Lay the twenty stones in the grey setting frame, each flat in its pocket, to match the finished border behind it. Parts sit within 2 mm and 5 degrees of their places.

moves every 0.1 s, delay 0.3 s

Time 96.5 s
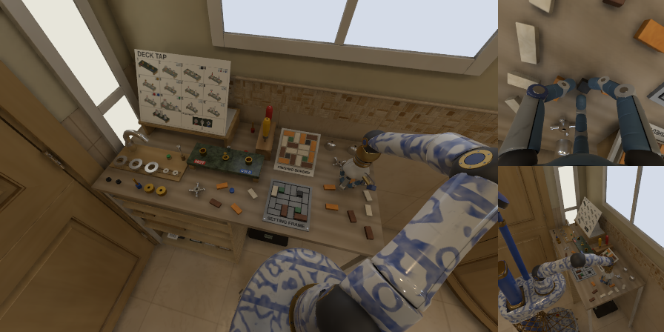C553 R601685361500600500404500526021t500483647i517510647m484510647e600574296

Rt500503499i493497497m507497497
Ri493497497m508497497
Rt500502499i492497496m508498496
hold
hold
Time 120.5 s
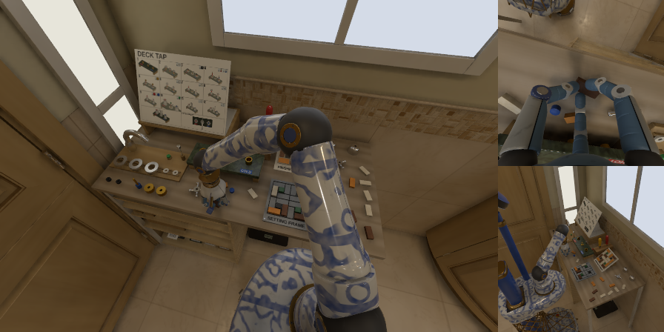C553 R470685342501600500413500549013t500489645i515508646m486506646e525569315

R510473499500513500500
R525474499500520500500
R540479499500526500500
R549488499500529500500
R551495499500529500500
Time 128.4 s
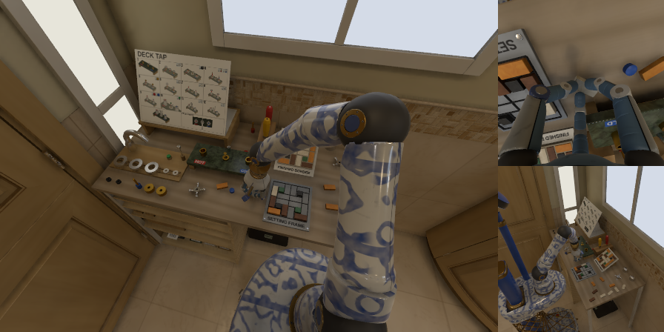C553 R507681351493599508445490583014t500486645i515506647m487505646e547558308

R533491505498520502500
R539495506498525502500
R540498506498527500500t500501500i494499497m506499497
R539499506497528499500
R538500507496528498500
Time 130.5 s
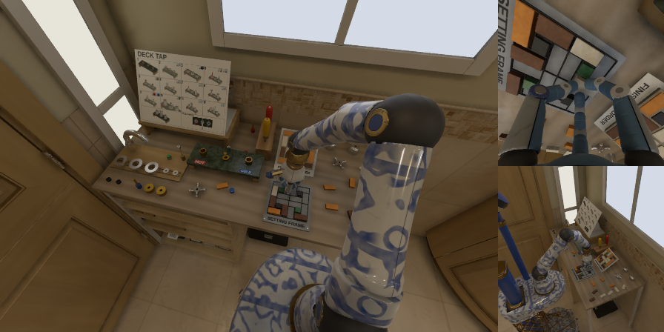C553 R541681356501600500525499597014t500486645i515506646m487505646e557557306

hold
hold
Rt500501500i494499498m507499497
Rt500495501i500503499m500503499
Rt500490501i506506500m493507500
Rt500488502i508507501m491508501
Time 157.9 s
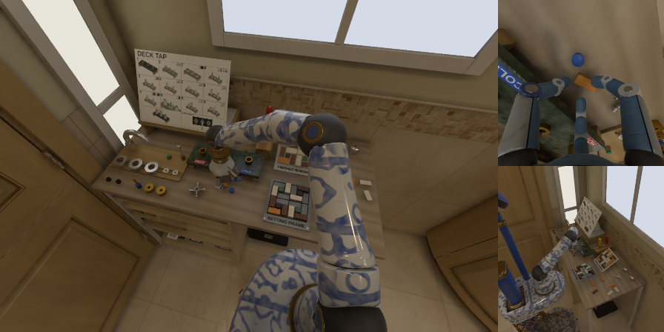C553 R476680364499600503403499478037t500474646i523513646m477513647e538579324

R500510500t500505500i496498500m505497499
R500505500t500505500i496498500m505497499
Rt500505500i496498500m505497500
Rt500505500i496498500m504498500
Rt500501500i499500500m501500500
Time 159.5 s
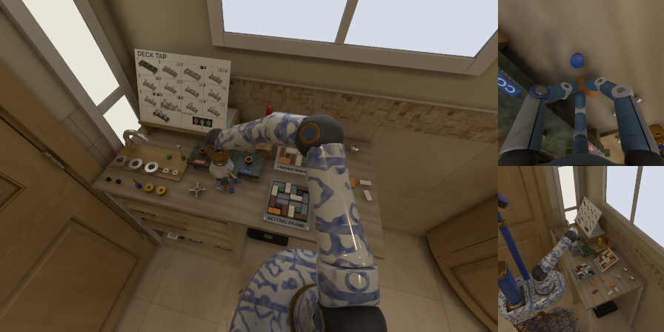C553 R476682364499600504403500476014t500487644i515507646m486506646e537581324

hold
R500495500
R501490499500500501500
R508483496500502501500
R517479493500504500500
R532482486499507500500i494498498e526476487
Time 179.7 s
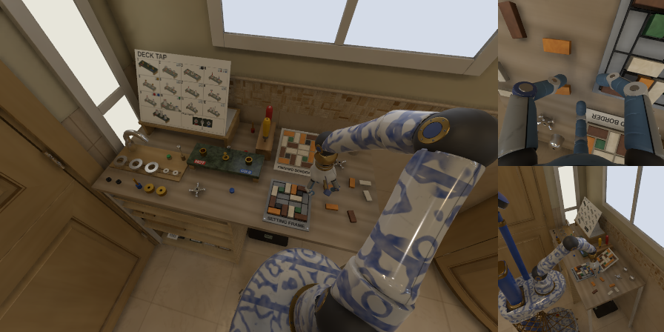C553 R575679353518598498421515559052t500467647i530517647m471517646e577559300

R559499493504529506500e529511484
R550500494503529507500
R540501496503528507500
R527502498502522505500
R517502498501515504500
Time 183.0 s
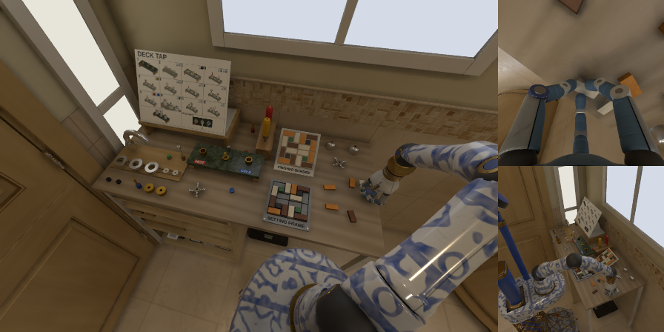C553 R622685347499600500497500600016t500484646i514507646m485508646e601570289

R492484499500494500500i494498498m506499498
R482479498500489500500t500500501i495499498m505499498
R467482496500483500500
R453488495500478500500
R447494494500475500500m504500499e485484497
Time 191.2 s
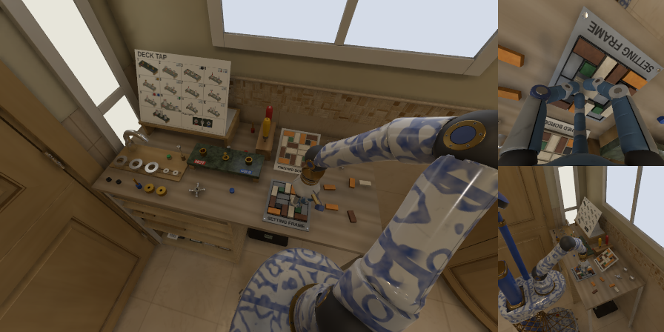C553 R549679340500600501403499524012t500489644i513505646m485506646e578555294

R498502499498502496500
R498504499
R499506500499501499500
R500507500
R500507500
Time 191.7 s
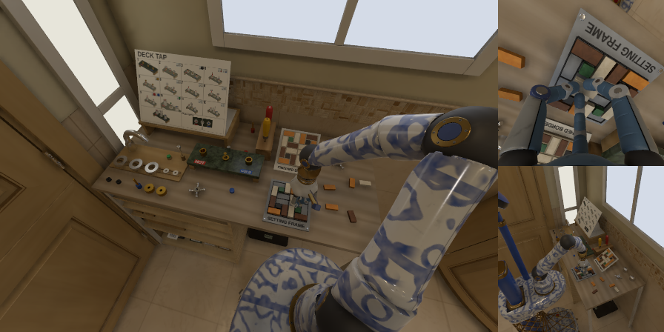C553 R549679340505600498404505526012t500489644i513505646m485506646e575555297

R500505500
R500504500
Rm507499497
hold
hold
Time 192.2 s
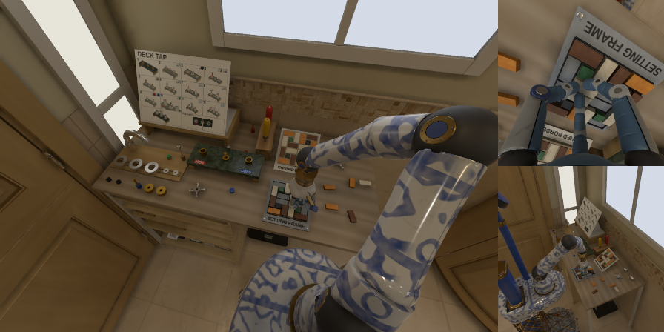C553 R548682340505600497404506527012t500489644i513505646m485506646e574557300

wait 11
Rt500498501i495501498m505500498
Rt500493502i501504500m499504500
Rt500487503i507508501m494507501
Rt500487502i509509501m492508501
Ri511509502m491508502
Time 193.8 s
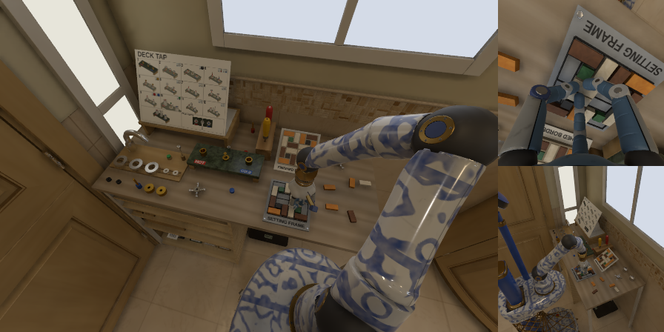C553 R548683340505600498404506527013t500488644i514504646m485505645e574557300

Ri510508502m491508502
Ri510507502m491507503
Rm491506503
R500501500i507505502m492506503
R500500500i506504502m492505503
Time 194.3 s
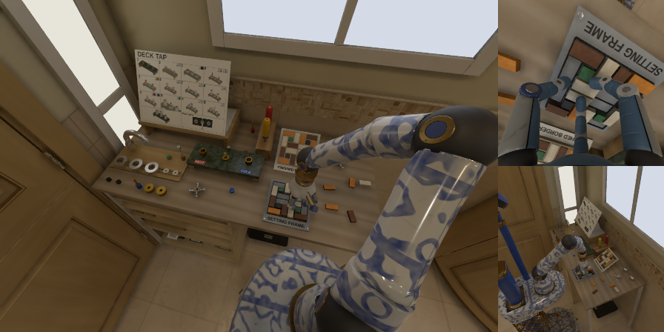C553 R548683340505600497404506527033t500474647i521512645m480512645e574557300

R501498500
R502495500
R511493499500499500500i498499500
R524493499i495497500m503498500
R534496498500498500500i495496499m505496499
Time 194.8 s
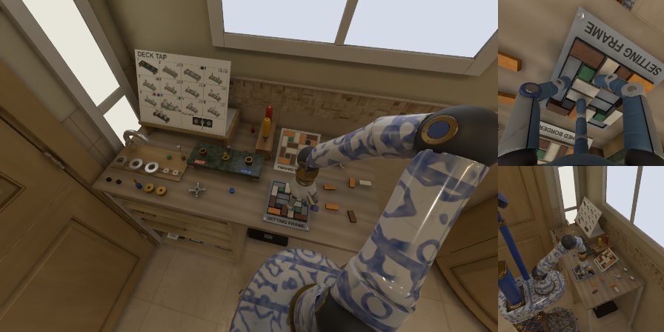C553 R549682340505600497404506527044t500473647i528517647m473516647e574557299

R539498498500496500500
R540499497500496501500m503498499
R541499497500496501500
R541500498501496502500
R539501498501496503500e527508482
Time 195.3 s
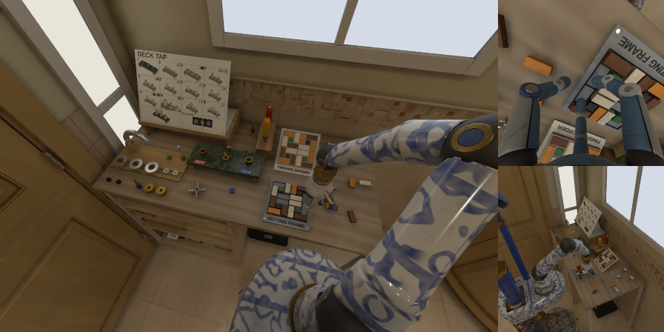C553 R564679339505600498403505523039t500473647i524514647m476514647e581555293

R532502498501497503500
R523502499501498502500
R512501499501498501500
R504500500
R501500500
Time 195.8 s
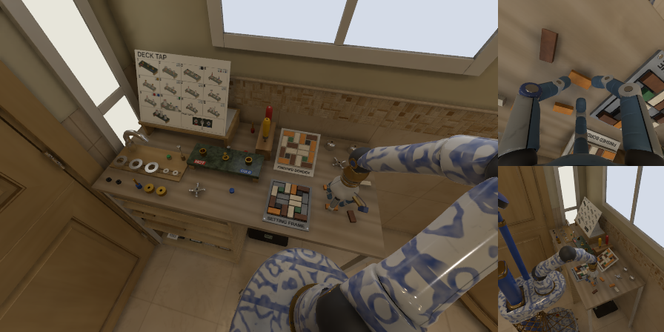C553 R583680338500600499401500517038t500473647i523513647m476514647e593558284

hold
Rt500501500m501499500
R499504500t500505500i496498500m505497500
R499511501
R499514501500499500500t500505500i496498500m505497500
R499511501t500505500i496498500m505497500
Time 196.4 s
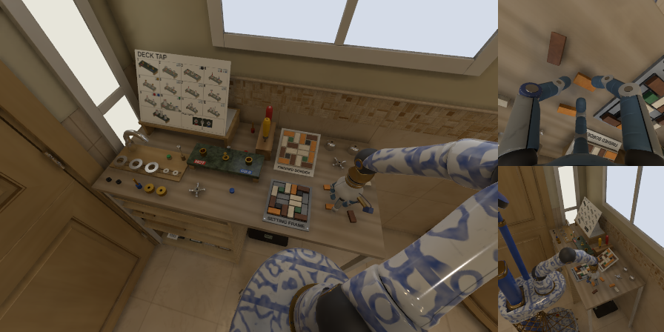C553 R585680338500600500401500515037t500474647i523513647m477513647e596559282

R500507500t500505500i496498500m505497500
Rt500505500i496497500m505497500
Rt500501500i496497500m505497500
Rt500502499i497498499m503498498
Rt500506497i493497496m507496495
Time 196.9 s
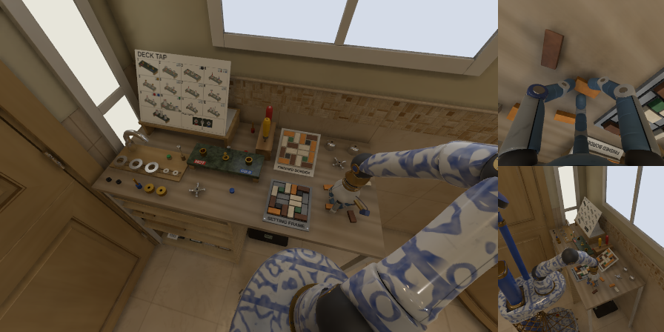C553 R585686338500600500401500514022t500482647i518510647m484509647e596562286

Ri493497496m507496495
Rt500507497i493497497m507497497
hold
R500498500t500503499
R500494500
R495486502
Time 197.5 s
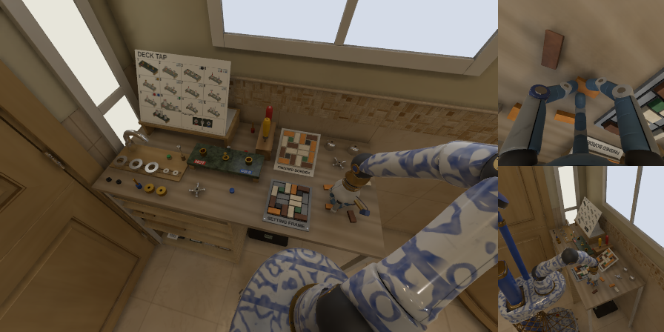C553 R585685338500600500401500514014t500487644i516508646m487506646e596562286

R488479506500501500500
R478480511
R467486516500502500500
R459492520501502500500
R457497521500502500500e483504523
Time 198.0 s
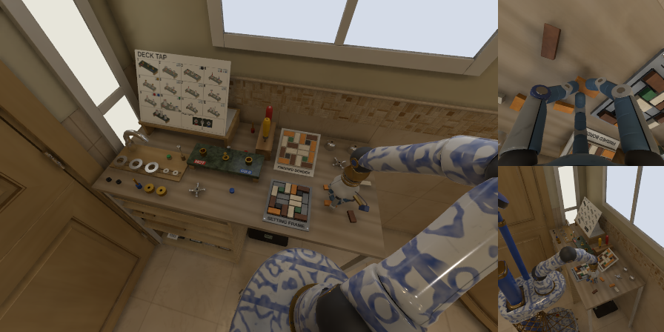C553 R582679340500600500401500515014t500488645i515508646m487506646e594559284

R457500521500502500500e484507524
R458500522501502500500
R458500521501502500500
R457500521500502500500
R459501520500502500500
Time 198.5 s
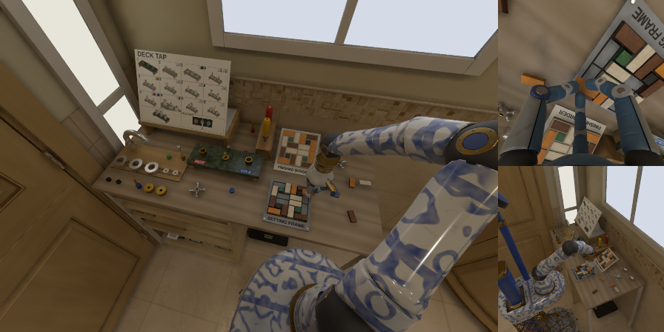C553 R560676350500600500402500519014t500488645i515508646m487506646e585559294

R463502518501502501500
R472504513501502501500
R482505508
R490505505501501500500
hold
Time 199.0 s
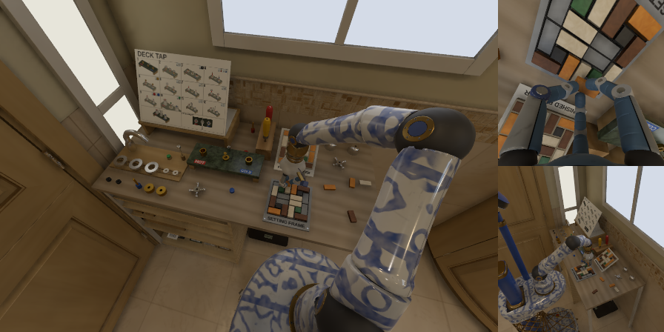C553 R539677361500600501403500523014t500488645i515508646m487506646e573563306

hold
hold
hold
R501504500499500499500
R502508500
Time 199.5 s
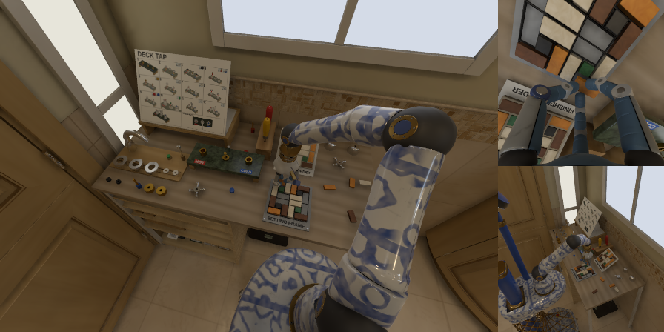C553 R535678363500600502403500524014t500488645i515508646m487506646e570565310

R501509501
R500507500500500499500
R500506500
R500505500
R500503500
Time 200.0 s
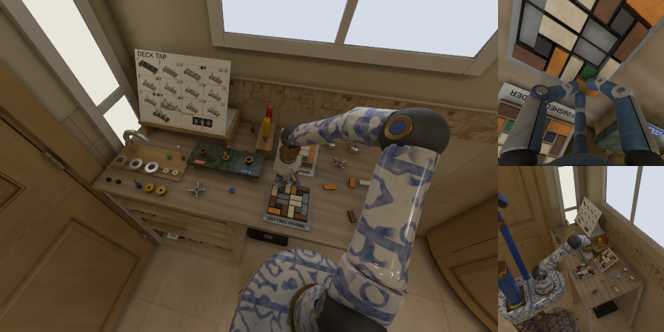C553 R536681363501600501403501524014t500488645i515508646m487506646e570566311

Rm507498497
hold
hold
Rt500500499i496499498m506499497
Rt500495501i501502500m500502499
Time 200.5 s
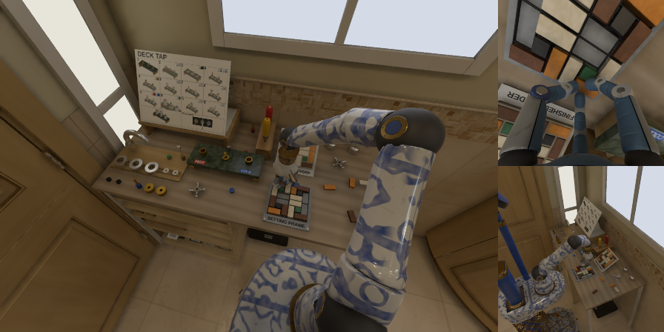C553 R536683363502600501403502524013t500487645i515507645m486506646e569567312

R501502500t500489502i506505501m493506500
Rt500487502i508506502m491508501
Rt500488502i509507503
Rt500488503i509507503
Rt500487503i508507503m498501500
Rt500486504i508507503
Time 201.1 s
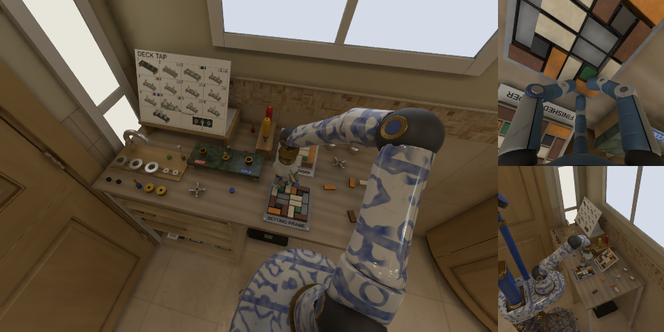C553 R536683363502600501403502524025t500482644i518509645m480511646e569567312

Rt500485504i508506503
R503501499t500484504i508506502
R504499499t500483504i507505502
R506496498t500483505
R513495494500503500500t500483505i498499500e509495492
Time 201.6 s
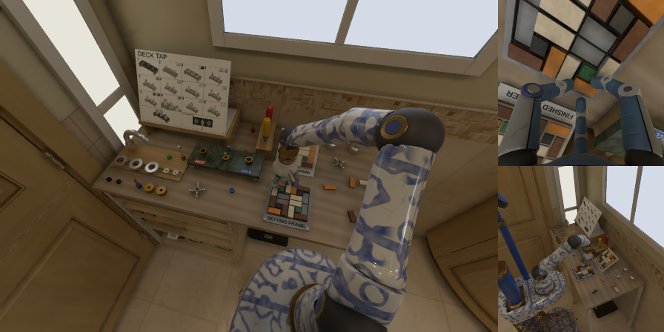C553 R535682363502600501403502524033t500479644i522513646m477513647e569567312

R523496488500508500500t500483505i496497499e514491487
R533498480500514500500t500482505i495496499
R540500477500521501500t500496501
R543498475500524501500t500509499
R548501473499525500500t500512498i498490499
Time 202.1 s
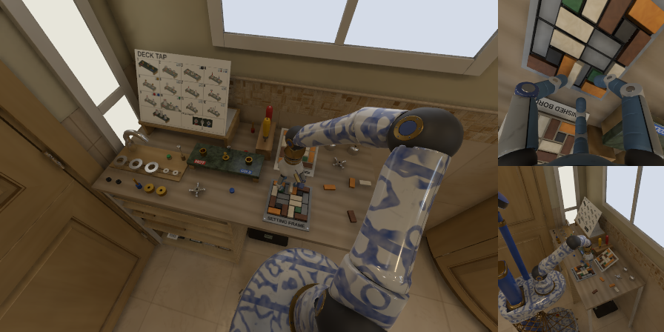C553 R542680360502600501405502531046t500464649i526515647m477513647e572564309

R547502474500526500500t500509498
R544500474500526500500i499499500
R544499474500525500500t500502499
R545500474499525500500
R544500474499526500500
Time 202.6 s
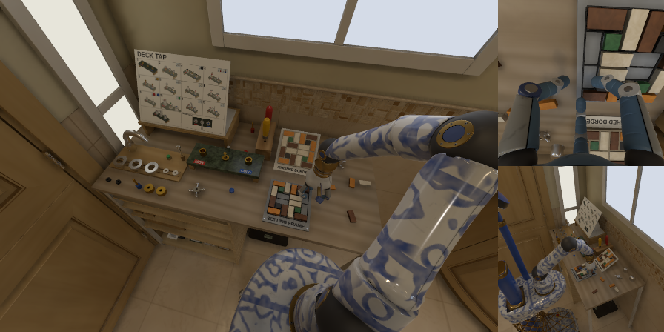C553 R565680346501600501428500570038t500472647i523513647m477513647e579556296

R544500475500525500500e514496479
R541500476500525500500
R537501479499525501500
R529501484499523500500
R521502489500518500500
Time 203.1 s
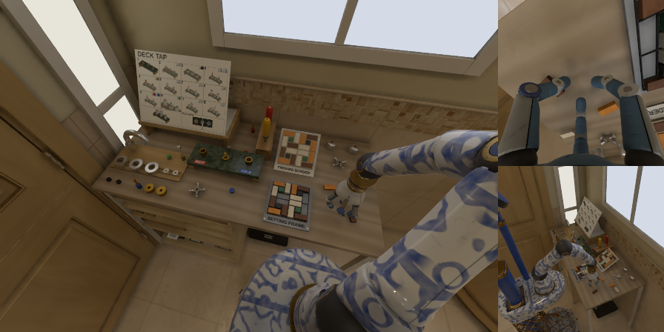C553 R588680332500600501467499595037t500473647i523513647m477513647e585552284

R512501494500511500500
hold
R500500499
hold
hold
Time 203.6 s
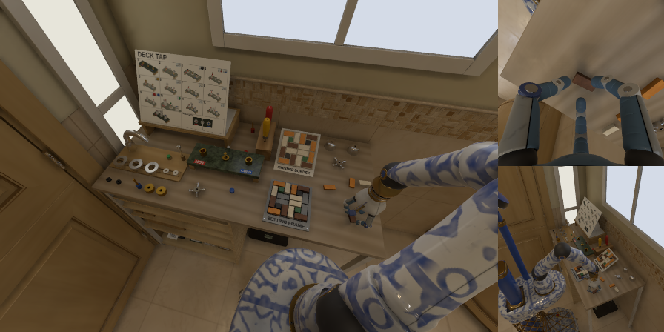C553 R600680326499600500499500600037t500473647i523513647m477513647e589552279

hold
R500506501500499499500t500503500i497498500m503499500
R500513501t500505500i495497500m505497500
R500513500t500505500
R500509500500499500500t500505500i495497500m505497500
R500505500t500505500i495497500m505497500
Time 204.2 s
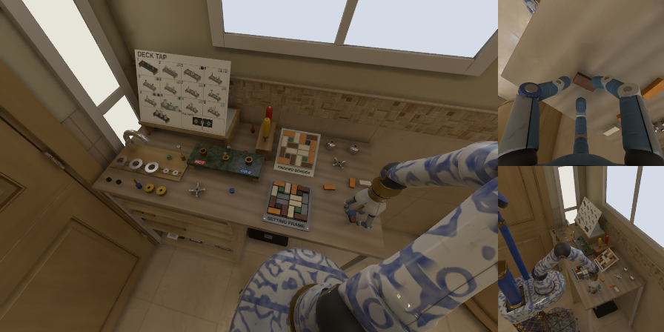C553 R600681326500600500499500600036t500474647i523513647m477513647e589552280

Rt500505500i495497500m505497500
Rt500501500i500500499m505497500
Rt500502499i496498498m503498498
Rt500506497i492495496m507496496
Rt500505498i492496497m505497497
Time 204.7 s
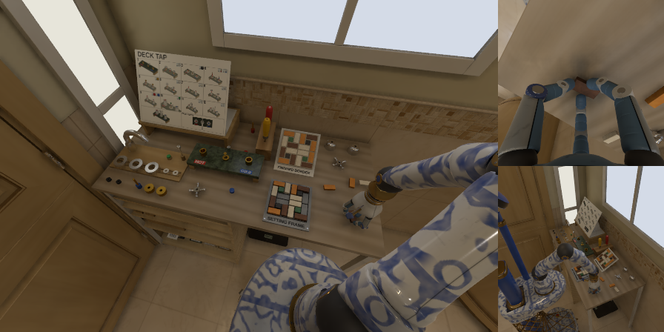C553 R600686326500600500497500600022t500481647i516509647m484509647e590555283

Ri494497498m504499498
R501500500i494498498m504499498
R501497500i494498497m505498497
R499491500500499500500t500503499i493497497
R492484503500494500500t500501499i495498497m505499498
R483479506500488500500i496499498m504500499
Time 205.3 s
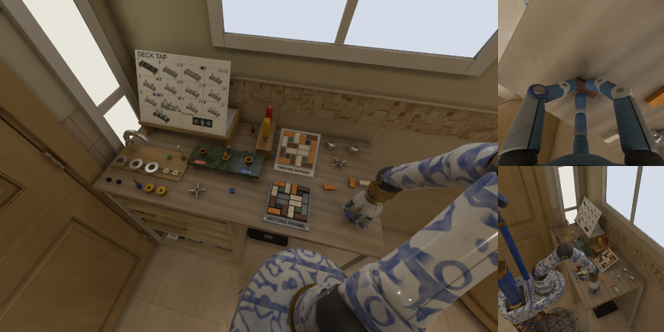C553 R600685326500600500497500600016t500484646i515507646m486507646e590555283

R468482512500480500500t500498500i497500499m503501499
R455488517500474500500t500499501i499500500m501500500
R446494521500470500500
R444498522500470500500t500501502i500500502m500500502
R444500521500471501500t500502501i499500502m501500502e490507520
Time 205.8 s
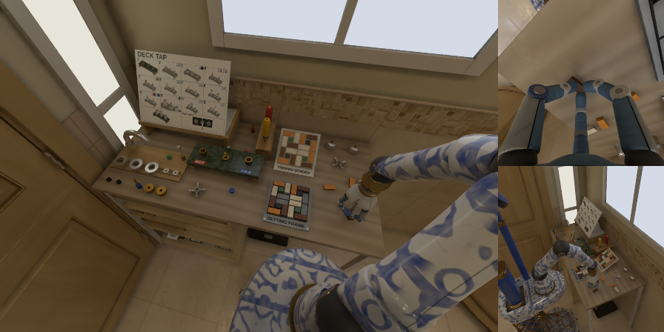C553 R590677330501600500475500597011t500485645i511506644m489506644e585550280

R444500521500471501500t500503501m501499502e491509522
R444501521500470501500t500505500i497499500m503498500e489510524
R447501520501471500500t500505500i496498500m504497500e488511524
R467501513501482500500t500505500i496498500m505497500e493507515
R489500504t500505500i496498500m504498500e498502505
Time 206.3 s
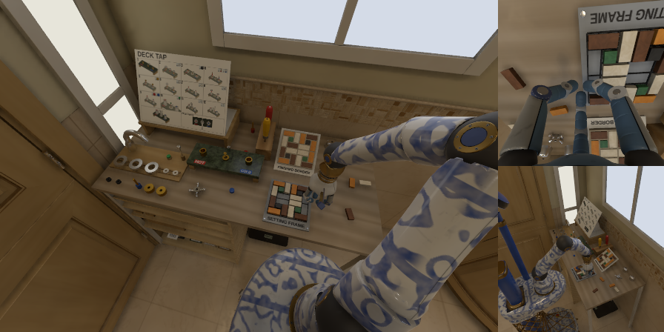C553 R557676342501600500425500566008t500488647i510506646m490506647e576553293

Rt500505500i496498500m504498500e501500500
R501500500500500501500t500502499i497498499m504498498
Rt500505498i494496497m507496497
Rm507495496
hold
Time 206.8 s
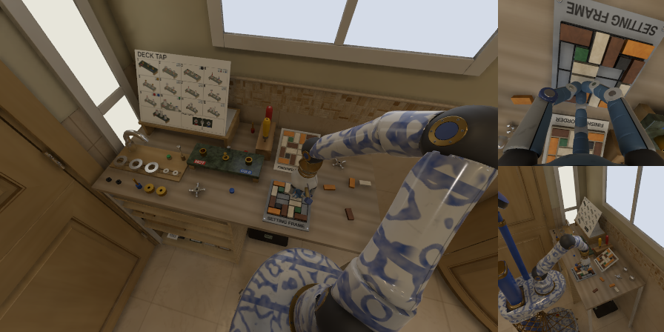C553 R549677346501600501415500553000t500493648i507504648m493504648e574555297

R503500499t500501498i497498497m503498497
R507500498t500492499i506504499m494503499
R516500495500504500500t500483499i514508499m485508499
R526501491500510500500t500483500i515509500m484509500
R536501488500517500500t500488500
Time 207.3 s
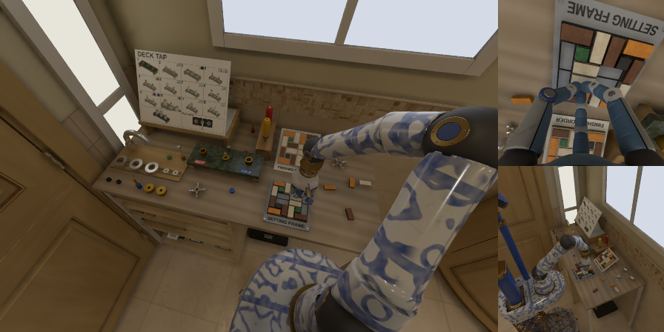C553 R549677346500600501415500553000t500492647i507504647m494504647e575555297

R542502486500523500500
R546502485500526500500
R548502485500528500500m499501500
R547502484499528500500
R546502485499527500500
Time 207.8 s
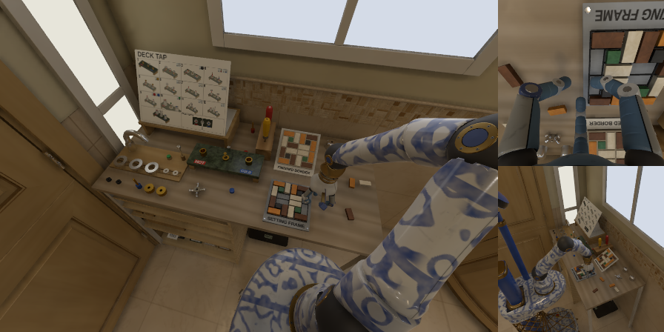C553 R566678340500600501433499574036t500474646i522513646m478513647e579553290

R544502486500527499500
R539502487500527499500e511501490
R529502490500523500500
R520503493499517500500
R510502497499510499500
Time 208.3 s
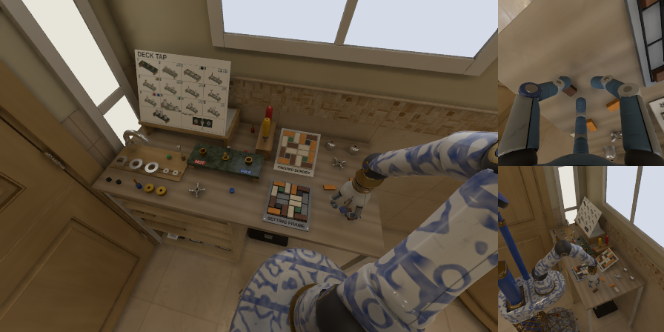C553 R591679332500600501478499597037t500474646i522513646m477513647e585552283

R503501499500504499500
hold
R500500500500500500500
hold
R500504499
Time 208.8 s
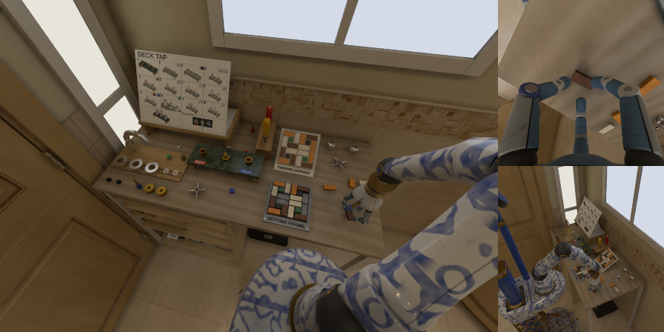C553 R598680329500600500500500600037t500474646i522513646m477513647e588553281

R500510496
R500512497
R500510499
R500507500
R500506500
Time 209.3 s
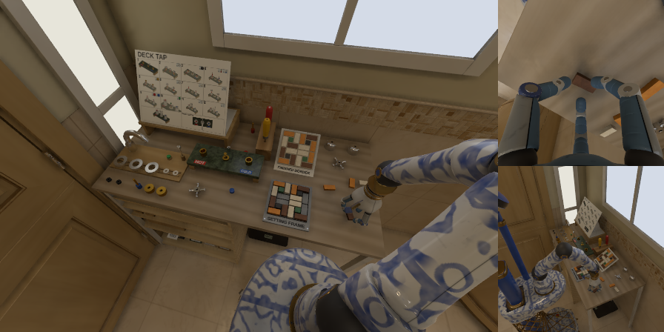C553 R598683328500600500500500600037t500474646i522513646m477513647e589553282

hold
R500501500
hold
hold
Rt500503500i497498500m504498500
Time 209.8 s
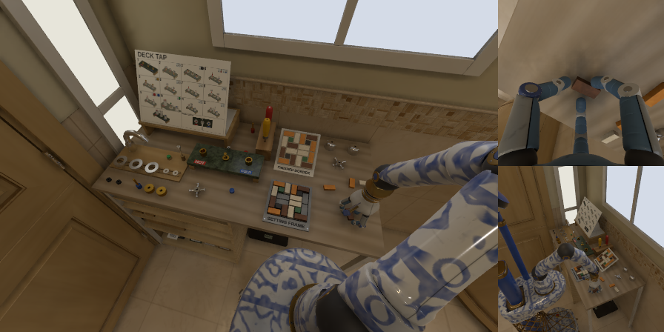C553 R598686328500600500500500600037t500474646i522513646m477513647e590556284

R500499499500499500500t500505500i496498500m505497500
hold
R500500499t500505500i496498500m505497500
Rt500504500i496498500m505497500
Rt500504500i496498500m505497500
Rt500504500i499499500m505497500
Rt500501500i499499500m503499499
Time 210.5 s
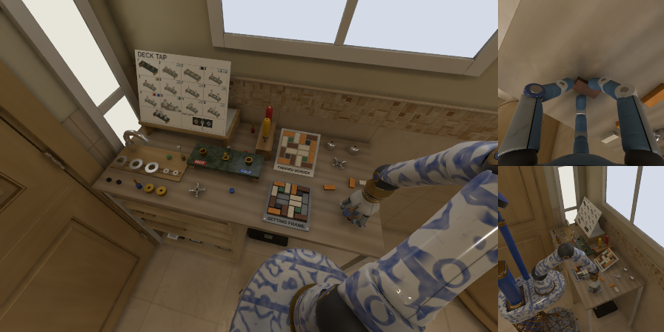C553 R598686328500600500499500600025t500480646i518511646m483510647e590555284

Rt500503498i494497497m507496496
Rm506497496
hold
R500500500m504499498
R500497500t500502499m504499498
R499491500500499500500t500503499i494498498m505499498
R492483502500494500500i495498498m506498498
R483479506500488501500
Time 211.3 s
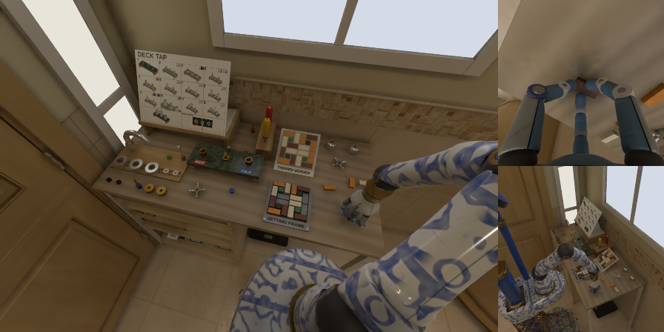C553 R598686328500600500499500600017t500484645i515508646m486507646e590555284

R468482511500479500500
R455488516500473500500i494498498
R448494518500471500500
R446498519500470501500
R446499519500470501500e490506518
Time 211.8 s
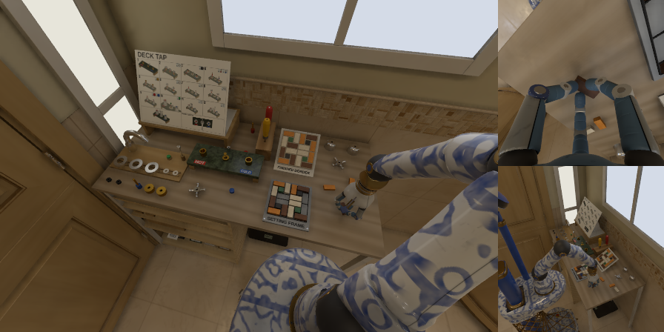C553 R588677331500600500476500597014t500486644i516507646m487506646e585551281

R446500519500470500500e491508519
R447500518501470500500e489509522
R448500518501470501500
R453502516500470501500
R463504513500472501500
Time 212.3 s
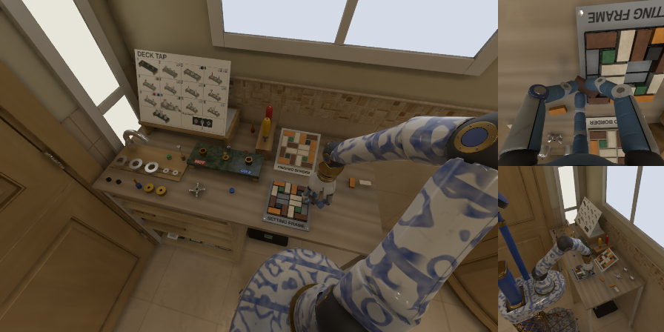C553 R560676342501600500429501570014t500486644i515507646m487505646e578552290

R475506509501477500500
R485506505501483500500
R493504502501491500500
hold
R501500499500500501500
